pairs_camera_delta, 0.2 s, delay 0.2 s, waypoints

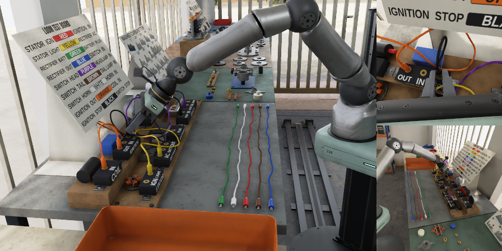R -169 7 1116, -66 72 21, -12 -38 92, 10. Base. Camera 527, -5 -92 -39

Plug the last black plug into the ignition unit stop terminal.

position x=+1 y=+17 z=+7 rotation rx=+0.1 ry=+0.4 rz=-0.7 grip=-10 | base forward=+0 left=+0 turn_left=+0.0
